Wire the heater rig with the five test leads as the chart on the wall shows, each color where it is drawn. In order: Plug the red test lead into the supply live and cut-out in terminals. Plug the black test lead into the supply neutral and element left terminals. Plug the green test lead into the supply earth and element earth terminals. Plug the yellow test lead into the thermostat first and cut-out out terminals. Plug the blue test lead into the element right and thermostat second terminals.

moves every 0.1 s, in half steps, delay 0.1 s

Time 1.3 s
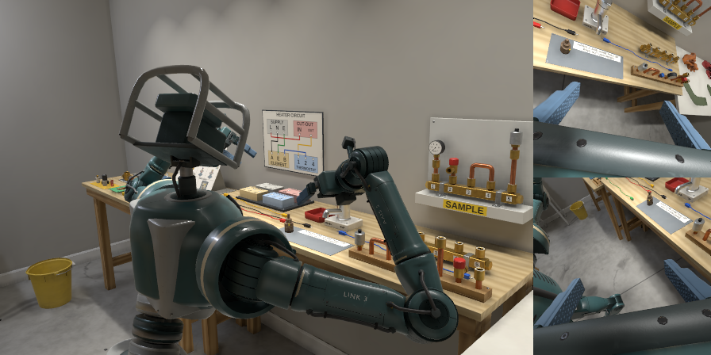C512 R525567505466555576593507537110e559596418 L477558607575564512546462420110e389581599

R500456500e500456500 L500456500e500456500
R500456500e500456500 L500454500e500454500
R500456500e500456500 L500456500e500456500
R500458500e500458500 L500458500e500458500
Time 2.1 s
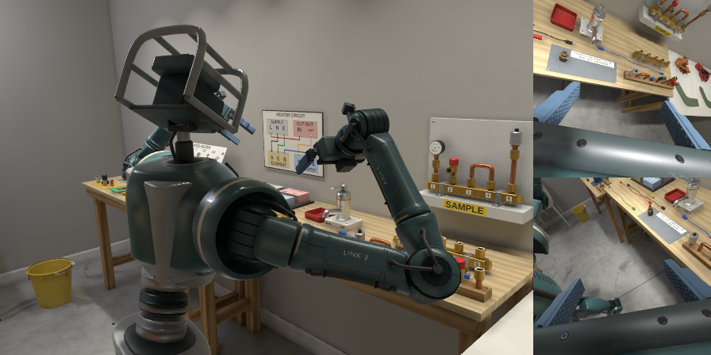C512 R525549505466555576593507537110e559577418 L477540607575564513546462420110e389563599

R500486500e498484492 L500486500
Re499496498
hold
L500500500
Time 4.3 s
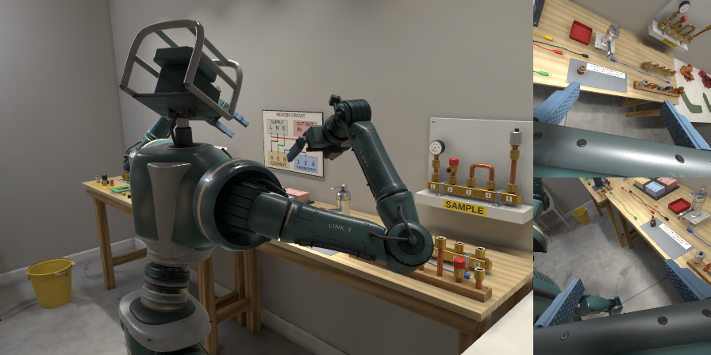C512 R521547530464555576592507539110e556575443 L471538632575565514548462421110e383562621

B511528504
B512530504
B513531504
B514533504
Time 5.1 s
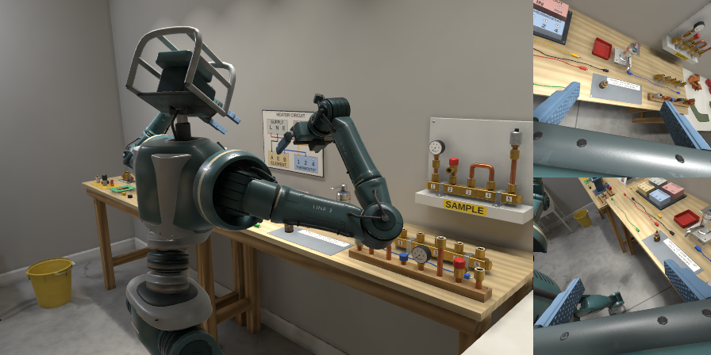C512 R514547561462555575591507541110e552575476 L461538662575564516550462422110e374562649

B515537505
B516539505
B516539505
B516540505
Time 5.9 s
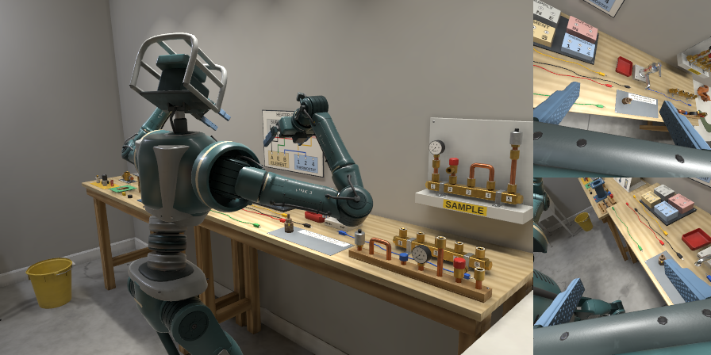C512 R505547599460555574590507544110e545575515 L449538698574564518552462424110e362562683

B517541505
B516541505
B516541506
B517541506
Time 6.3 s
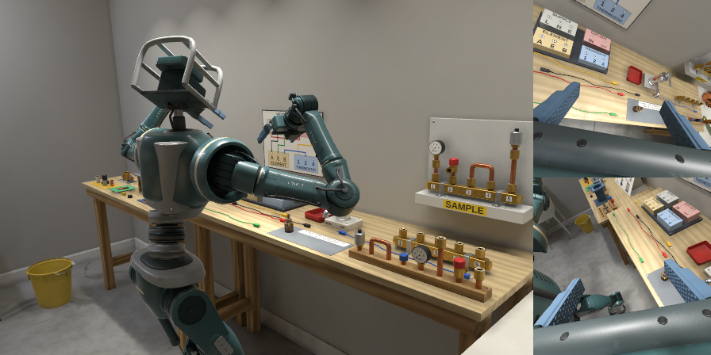C512 R499547619459555573589507545110e541575536 L442538717574564520553462424110e356562700

B517541505
B517541505
B516540505
B516540505
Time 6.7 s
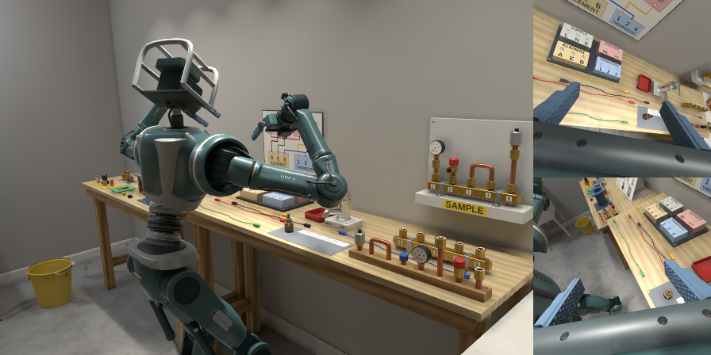C512 R494547639457555572588507547110e537575556 L435538736574564521554462425110e349562718

B516539505
B516539506
B515538506
B515537505
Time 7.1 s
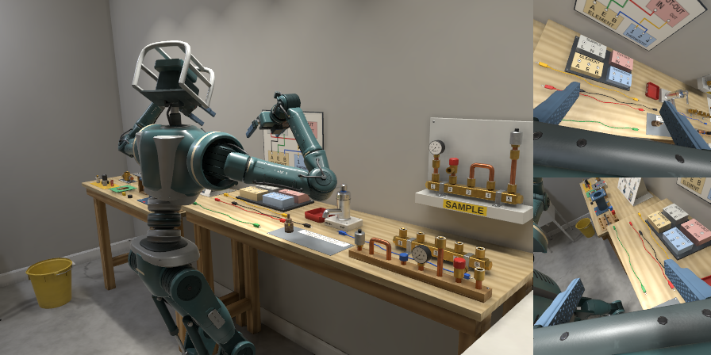C512 R488547658456555571587507548110e533575576 L428538754573565522556462426110e342562734

B514536504
B514535504
B514534505
B514533505
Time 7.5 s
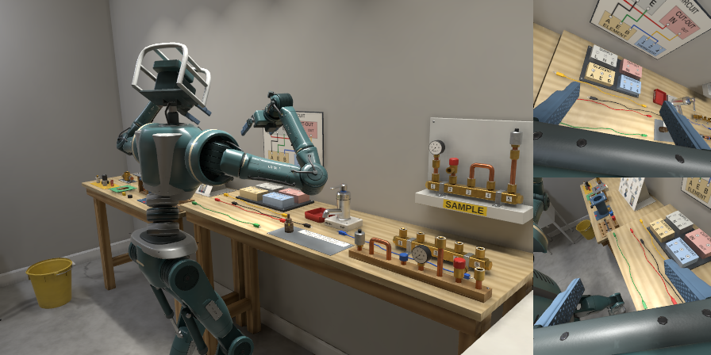C512 R483547674455555571587507549110e528575593 L421538769573564523557462427110e336562749

B513531504
B512530504
B511529504
B511528503
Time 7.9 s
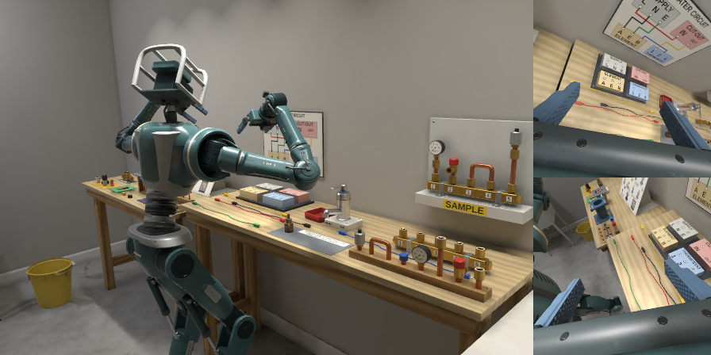C512 R478547689454555570586507550110e525575608 L415538783573564524558462428110e330562761

B511526503
B510524503
B509522503
B508521503
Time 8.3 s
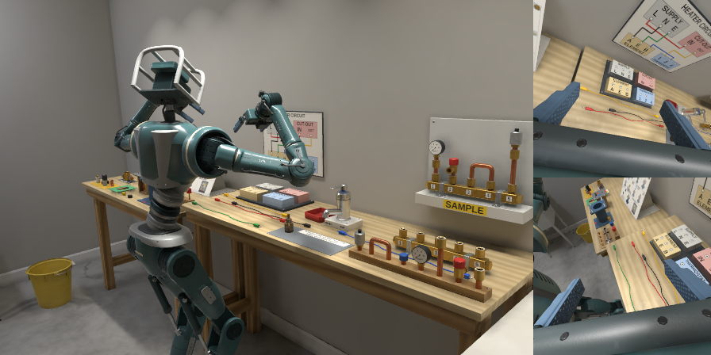C512 R474547700454555570586507551110e521575620 L410538794572564524558462428110e325562772

B508520503
B507518503
B507516502
B506514502
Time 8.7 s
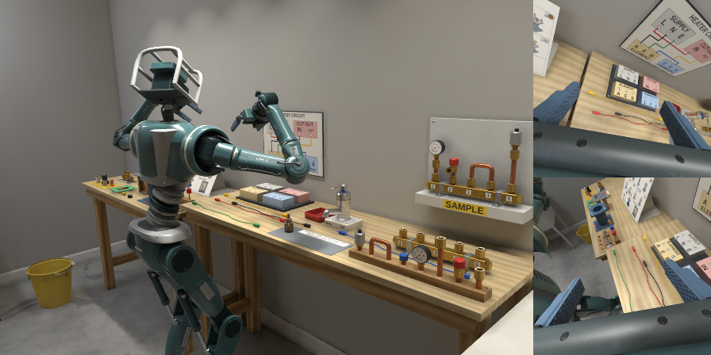C512 R471547709453555569585507552110e519575629 L406538802572564525559462429110e321562779

B505512501
B504510501
B503508501
B503506501
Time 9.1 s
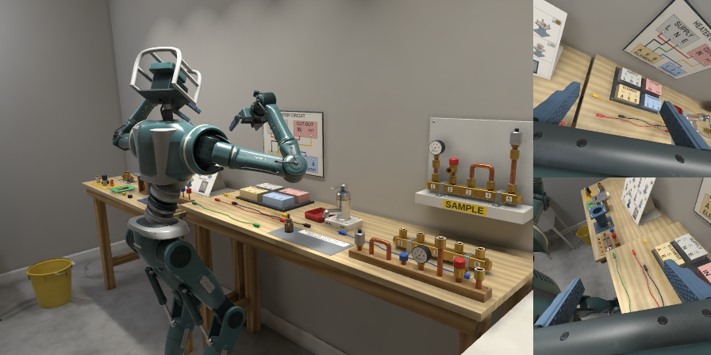C512 R469547714453555569585507552110e517575634 L404538807572564525559462429110e319562783

B502504501
B501503500
hold
hold
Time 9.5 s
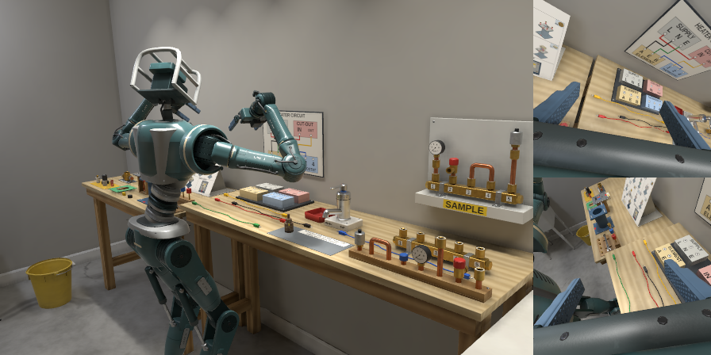C512 R469547715453555569585507552110e517575635 L404538808572564525559462429110e319562785

hold
E499500
E486504
E459511
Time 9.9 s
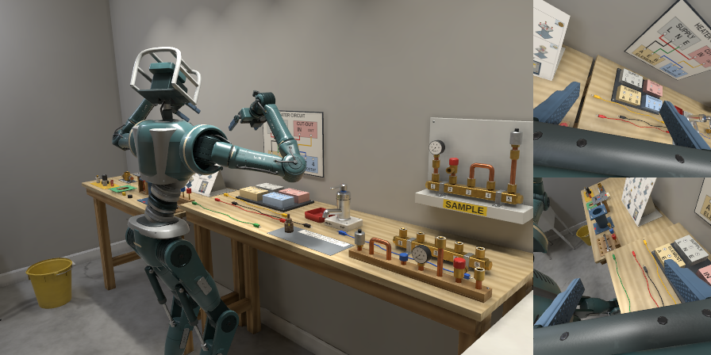C512 R469547715453555569585507552110e517575635 L404538808572564525559462429110e319562785

E428520
E407526
E406526
E428520
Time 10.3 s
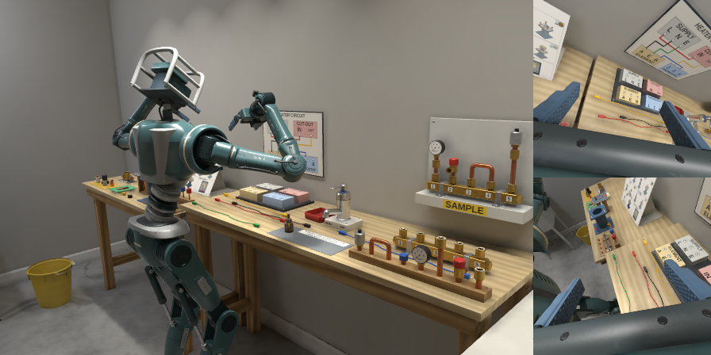C512 R469547715453555569585507552110e517575635 L404538808572564525559462429110e319562785

hold
hold
hold
hold
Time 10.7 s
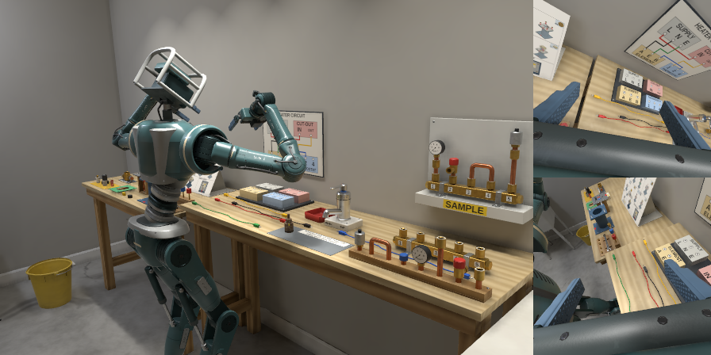C512 R469547715453555569585507552110e517575635 L404538808572564525559462429110e319562785

hold
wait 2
R510504495495500496460 L512514492498500493460
R522510490489498491460 L524532484495500488460
R529518485481498486460 L531548482494506489460
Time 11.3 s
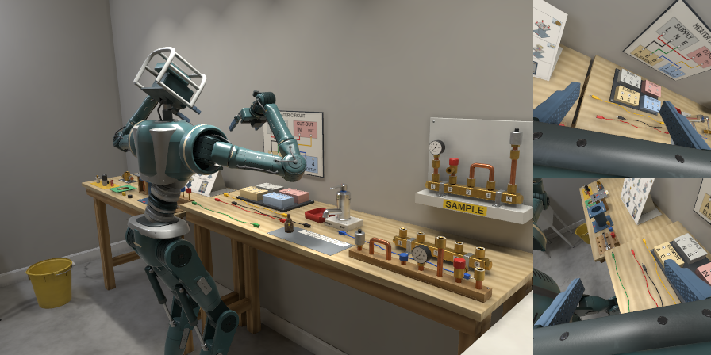C512 R471548714454558567585506552101e517574635 L406541807575562524557458430101e321567785

R530524484475496481460 L533558481497512495460
R530530484470496477460 L531566479500516500460
R530534484470496477460 L528570480503520505460
R531540482470496477460e504462498 L528572480508524509460
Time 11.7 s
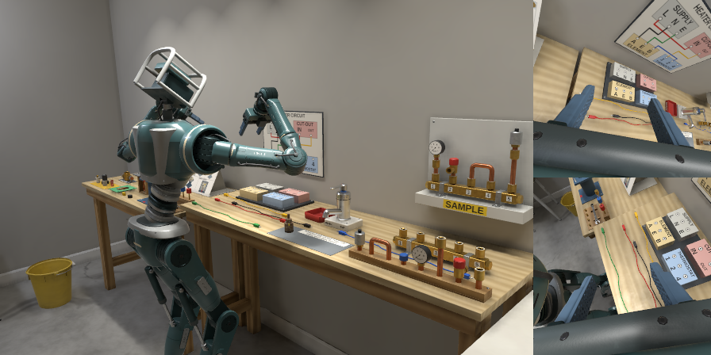C512 R477554711463577552584503554065e518568637 L413555803578561515549457424065e324579784

R531544482470496477461e504454483 L530570478509526511461
R535548480470498477500e503454479 L528570477511526515500
R535552480472498478500e501458474 L525570477513526519500
R533554481472496478500e501462480 L524568478514526520500
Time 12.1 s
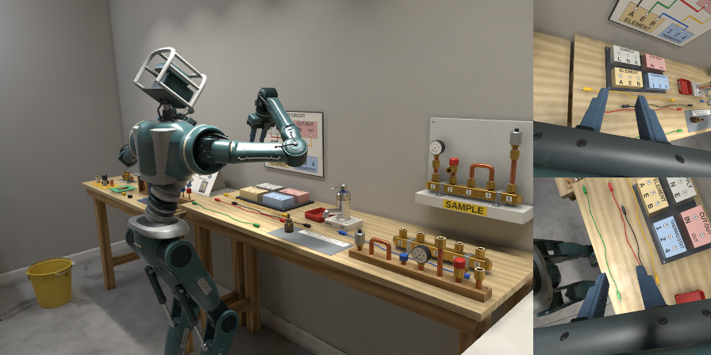C512 R485565707477592532583501556029e519558632 L419570798572569506537469412029e324582783

R530554481473496479500 L521564479514526520500
R529554482475498481500 L520558480516526522500
R527552484476498482500 L519554482514526523500
R526550485478498483500 L514548483516524524500
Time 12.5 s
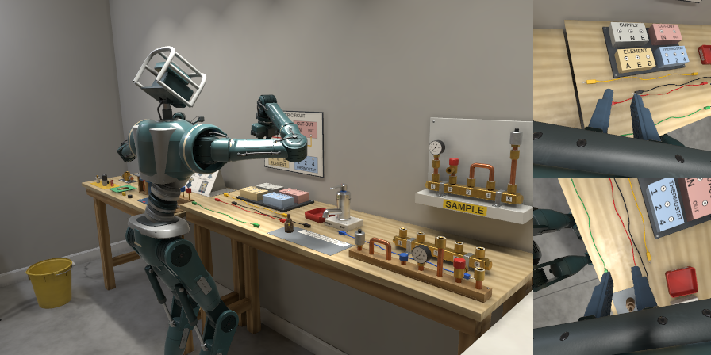C512 R491576703491599514582500558026e519557633 L424583794561579501523484404026e324574786

R523548486479498484500 L510546485516524524500
R522546487479496484500 L510544485515524526500
R520544489482496484500 L512542486515522526500
R520544489483498486500 L510538488515522526500
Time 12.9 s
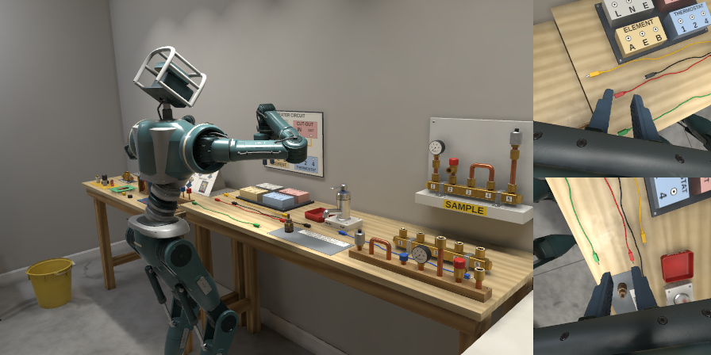C512 R496587700502600499580499560026e519559635 L427593791545589502508499400026e334577791

R518542489482498487500 L508536488515522526500
R516540490482498487500 L506536490516522527500
R516540490483498486500e495392490 L505536491516522527500e552510513
R515538489485498487500e494376492 L505532491515520529500e547492517
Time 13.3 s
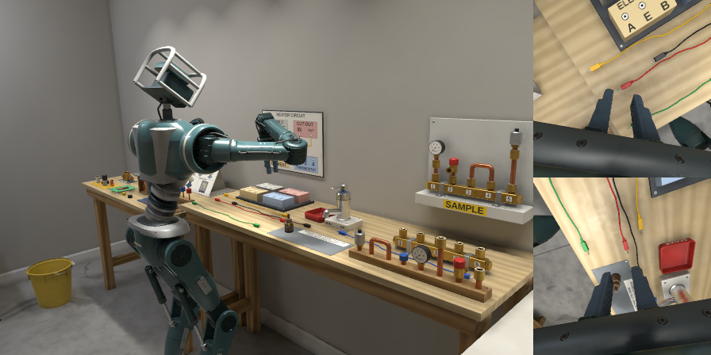C512 R499596699512598487578499562026e519555637 L428601789527596507490510401026e346581794

R519538484485500487500e493410502 L502530491513520527500e541480517
R516540488484500488500e497474519 L502530491513520527500e541478514
R514540493485498490500e499494528 L504532493513520527500e541476514
R512536495485498490500e496490529 L502530494513522527500e543474511
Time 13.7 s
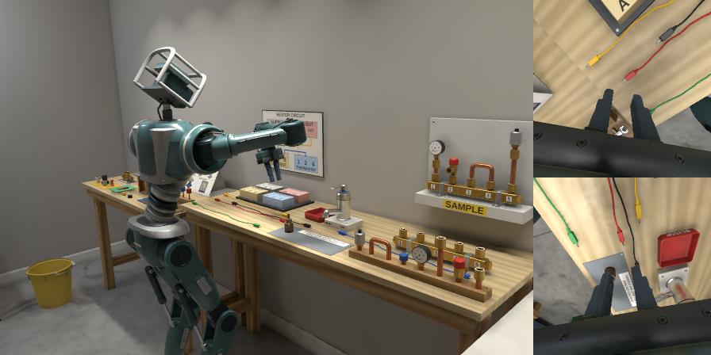C512 R503604696521595475578499563026e518544640 L429607787508599514473516405026e356577797

R509534492486498488500e498494530 L500528494515522529500e546476511
R509534492486498488500e497494531 L500528494515520529500e549476508
R510534495486498488500e495490536 L501528496513520527500e547474507
R508532497486498488500e494496537 L501526496512520529500e549472505
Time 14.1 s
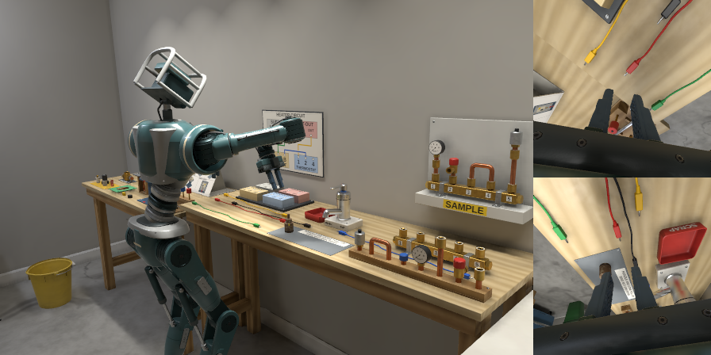C512 R505611695530589466577499564026e517542647 L429614786490596525455518413026e365571799

R507532495485498490500e497506534 L500526497512520529500e551472502
R508532494485498490500 L500526497512520529500e554472499
R508532497486500488500 L500526497512520529500e556472496
R505532497488500490500 L500526497512520529500e558468495
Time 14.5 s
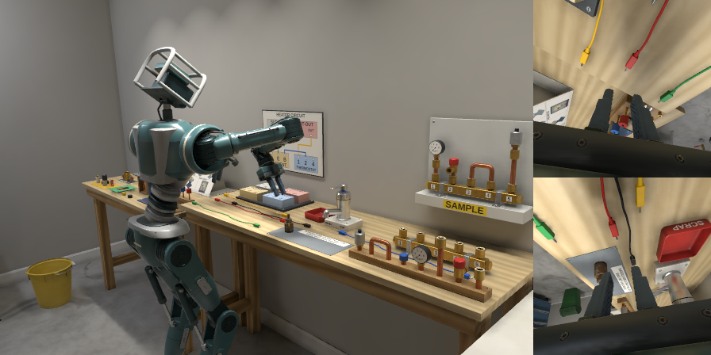C512 R506618694537582457576499565026e516544654 L429619785473589536439513422026e377565799

R505532497487498491500 L500526497512520529500e558470492
R504534495487498491500 L498528499512520529500e559476487
R504536498489498491500 L498530499509520529500e560482483
R504536498494498495500 L498532499507514525500e551488484
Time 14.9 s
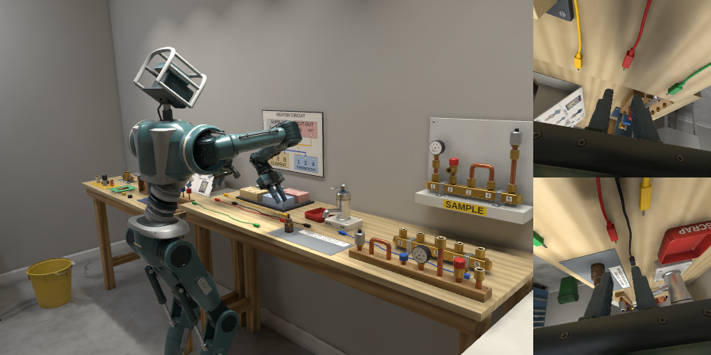C512 R507626693544575450575500566026e515549661 L429625785461579548426504433026e390560797

R503532500497500497500 L498530499507508517500e544496483
R501522498498500499500 L500520500503504508500e525498490
R500508500 L500508500
hold
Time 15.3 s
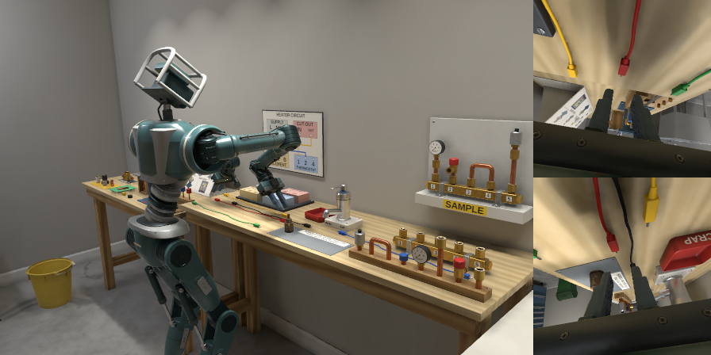C512 R508630693545574449575500566026e515552663 L429630785456574552423500436026e396559795

hold
R497520495 L499518507e504496498
R495540490 L499536513e514498493
R497546492 L499544510e514506493
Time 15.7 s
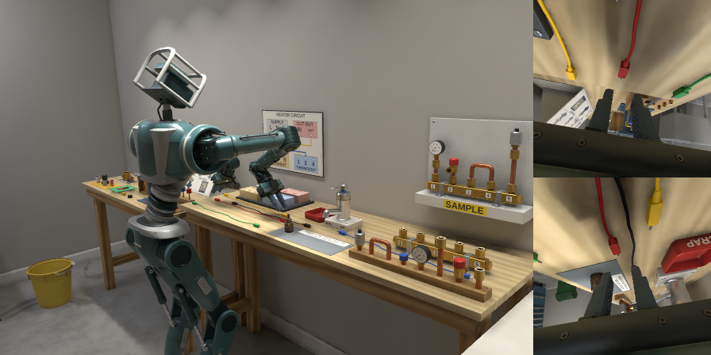C512 R507634692545574449575500566026e515554664 L429634786456574552423500436026e397559794

R498540496500498500500 L499538504e511518494
R498526499 L499526502
R500510500
L500504500
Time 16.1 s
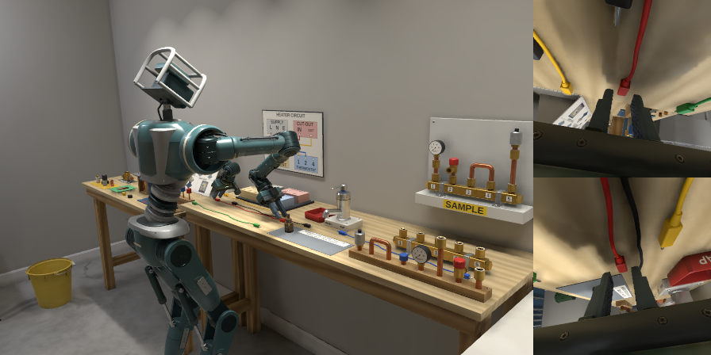C512 R507640691545574450574500567026e514557665 L428639787456574552423500436026e398561794

R500500500
hold
hold
R500512500500500500495 L503508497502500501496
R501522498 L505514494
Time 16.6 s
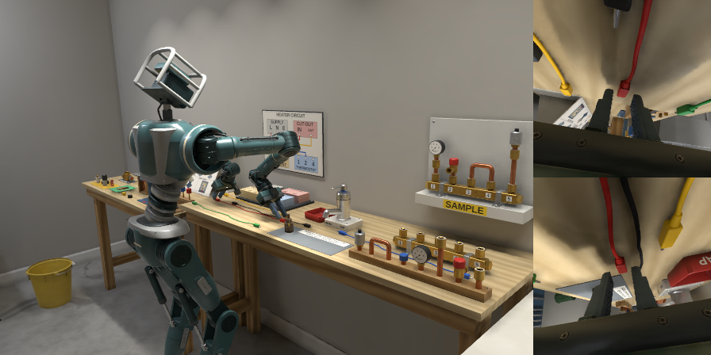C512 R507640691545574450574500567026e514558665 L429640787457574552423500436026e398562793

R501520498 L504514495
hold
R500502500 L500502500
R500500500500500500479 L501500498498500499479
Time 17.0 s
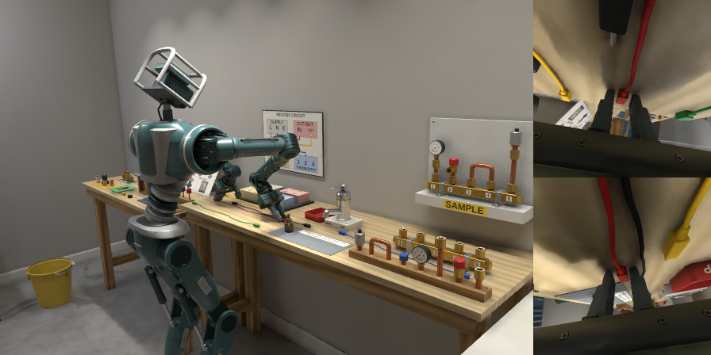C512 R507644691545574450574500567021e514560665 L429642786456573552424500436022e400563793

hold
L500500500500500500500
hold
hold
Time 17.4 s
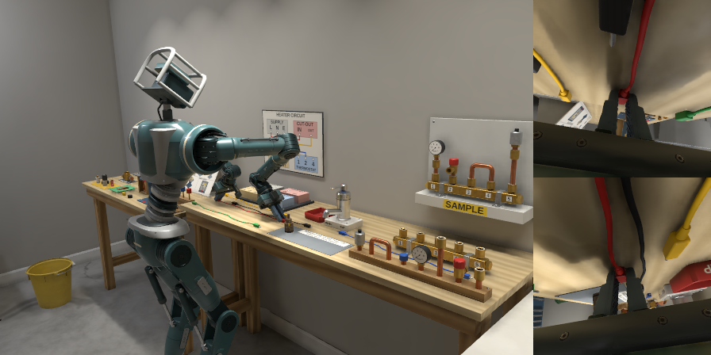C512 R507644691545574450574500567012e514560665 L429642786456574552423500436012e399563793

hold
R498474506 L504476498
R496446510502502501500 L508448497
R494422519504506501500e504480493 L514424496498494496500e497444503
R495410527509510502500e502448489 L520412499497488492500e496428502
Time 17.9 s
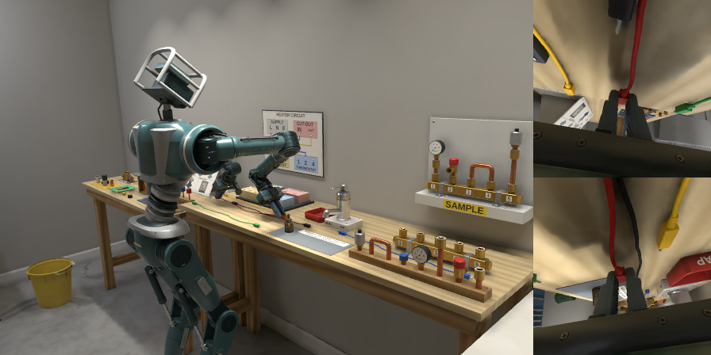C512 R507636693544574450575500566012e515555664 L430635786457574552424500435012e399557793

R497414531515518505500e498432490 L526414501495482485500e485436505
R498424536522524506500e496430489 L526426504493476481500e479448503
R501438535524526505500e497450482 L524440505493474478500e479450503
R504446535526526504500e500466479 L526448507491472477500e476458503
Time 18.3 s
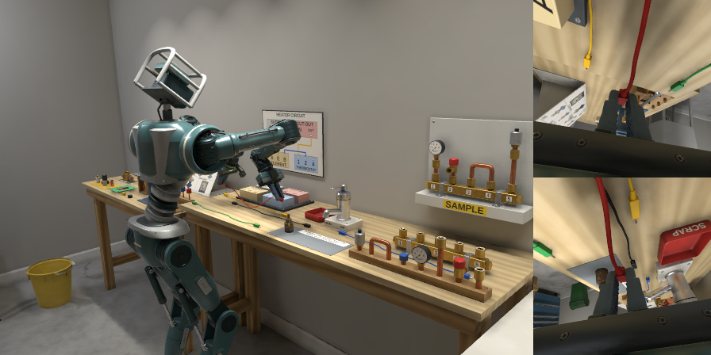C512 R506619700535582454584494554012e514542661 L436617786459581542434506425012e395544794

R504454535526528504500 L527454508493472475500
R503456539526526504500 L528458511493474475500
R506458542527526502500 L529460512494474473500
R507460543528526501500 L531462513494474473500
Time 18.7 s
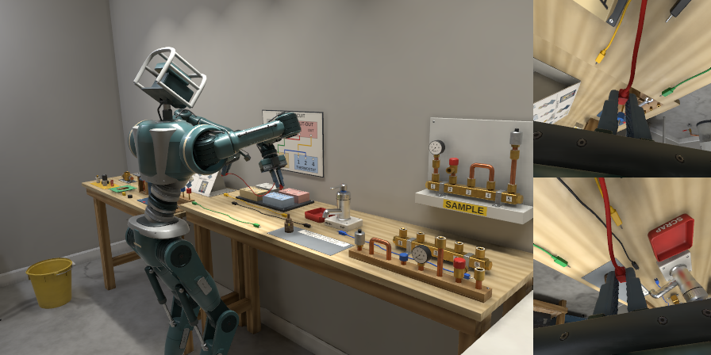C512 R507609708524590465593489535012e514538657 L441607788468590530452512413012e390539795

R506462545528524501500 L534464513497476473500
R506466551528522501500 L535466515497476473500
R508468552530522499500 L537468516495476472500
R508470555530522499500 L538472517495478469500
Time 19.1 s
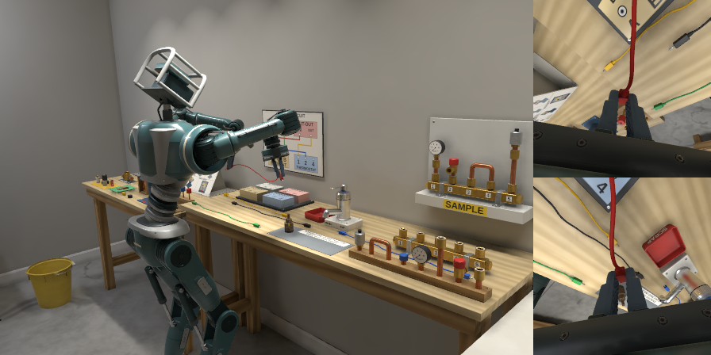C512 R508601718519596481598484515012e514536656 L449600791482596522472517405012e386538796

R510474559531520498500 L541474520496480468500
R510478562532518496500 L543478521499482467500
R512482563534516498500 L544482522498484466500
R513486564535514499500 L545486521498486466500
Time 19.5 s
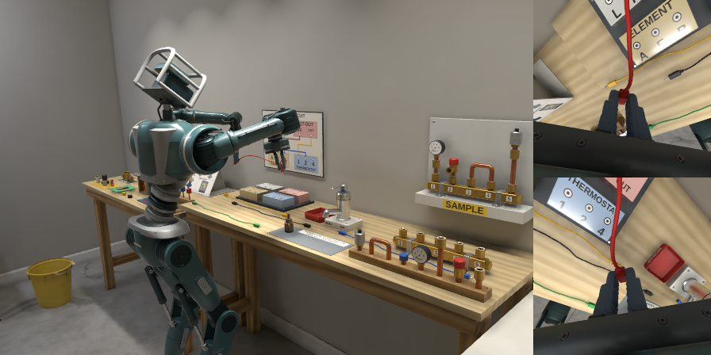C512 R510595731518598501598482496012e514536657 L458594795503598519491519402012e382538797

R512492566537510497500 L547490522496490465500
R513496567537508497500 L546496524496492465500
R513502567537504497500 L546502524496494462500
R512506566538502499500 L546508524496496462500
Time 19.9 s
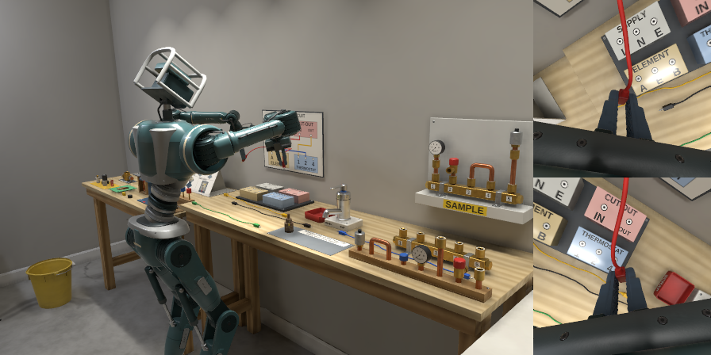C512 R513594745520595525597484484012e515539658 L467592800526595517503517401012e378542798

R512512563537500500500 L544514522495500464500
R514518560538498502500 L543518521492502464500
R514526557537494503500 L538524520492506464500
R511530552537494503500 L535530520489506464500
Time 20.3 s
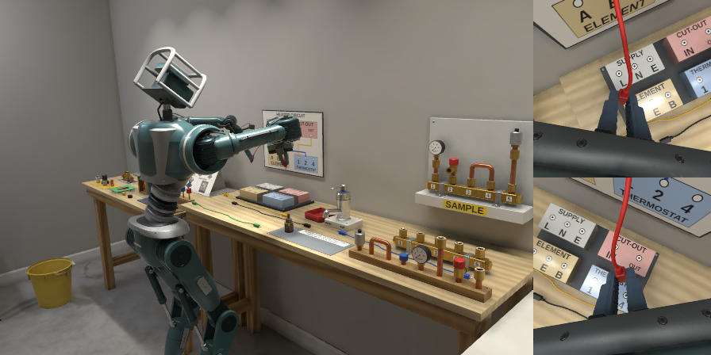C512 R515597759519584550598490480012e516547657 L477595805551585513507510401012e373550800

R512538547537492506500 L533538520488506465500
R512548545534492506500 L532546518488508468500
R513568543524494505500 L528566516491506477500
R510584540513496503500 L527582515496504486500
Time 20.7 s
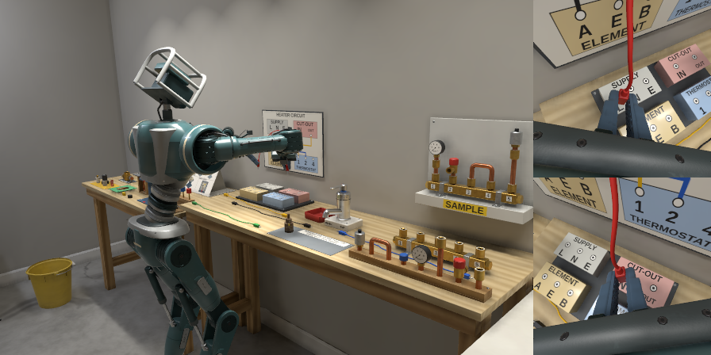C512 R517606769512570571599499484012e517559657 L484604810571571503503501400012e371560800

R505580528 L518578510
R501562511 L507560504
R499532502 L501532498
hold
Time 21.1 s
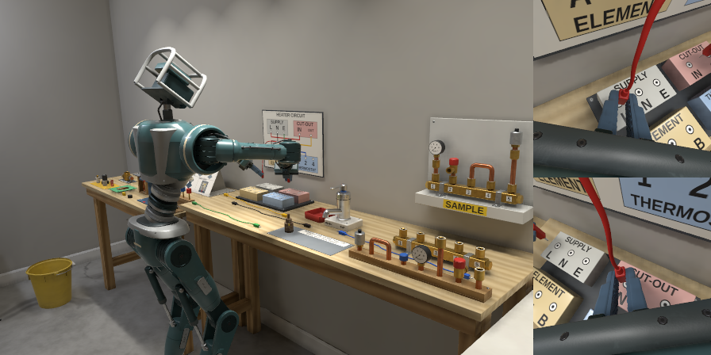C512 R518621774511567573599500485012e515567661 L487619812573568502502500400012e374567799

R501500498
hold
hold
hold
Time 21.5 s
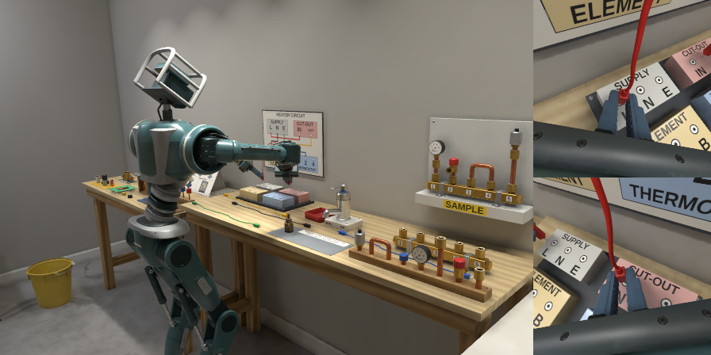C512 R518621774511567573599500485012e515567660 L487620811573568502502500400012e374567799

L500500500
hold
R502502501501500498500 L500502500498500499500
R502506501 L503504500
R500512500 L503506503500500497500
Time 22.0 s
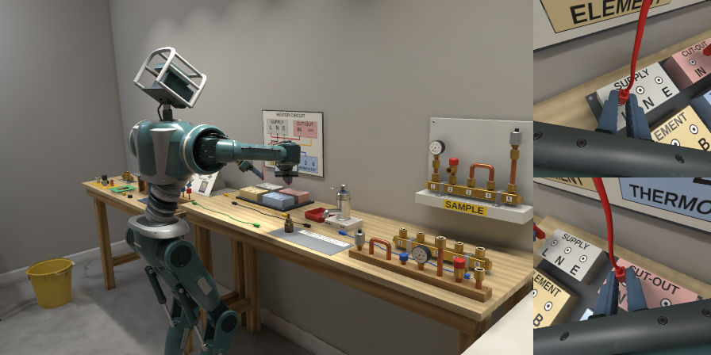C512 R518622774511567573599500485012e515567660 L487620811574568501502500400012e374568799

R500512500500500497500 L504506501500500494500
R499512502 L503508500
R497512503 L503510500
R499512504 L504510498
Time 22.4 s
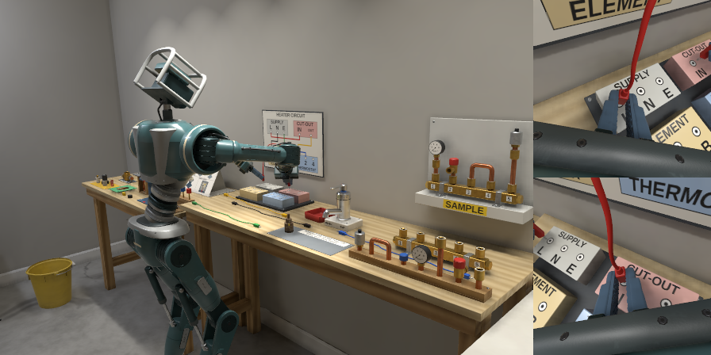C512 R518624774512567573599498485012e514569661 L488621812575566501502499400012e374569799

R500510503 L504510498
R499510502 L501512498
R500512500 L498512499
R501514498499500502500 L497518500
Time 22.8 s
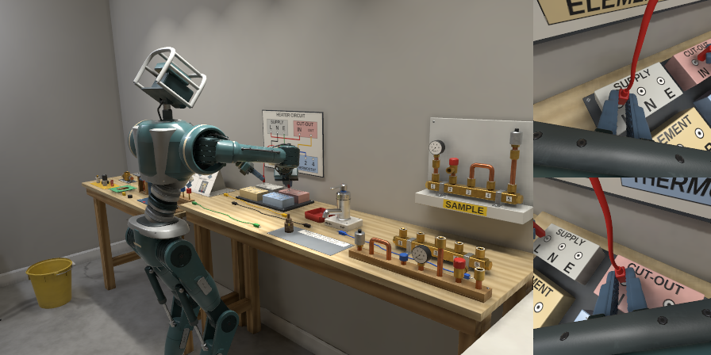C512 R518626775512567574599498485012e514570662 L488623811576565502502500400012e375570799

R501516498 L498520499499500504500
R501520498497500500500e499496504 L498520499
R500522497494502500500e498498506 L497520500
R500522497 L496524499499500504500
